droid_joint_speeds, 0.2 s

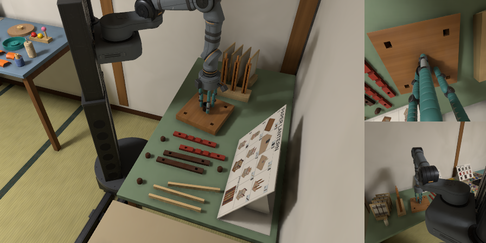R joints -5 49 64 116 100 1 49, 440 -202 57, 1 1 -100, 25 97 1, 49. Torso joints 854. Base. Camera 46 -1245 999, 18 70 -69, 97 -24 0

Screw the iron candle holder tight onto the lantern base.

[0.04, -0.08, -0.01, 0.01, -1.12, -0.04, -1.04, 0.61, 0.000, 0.000, 0.000, 0.00]
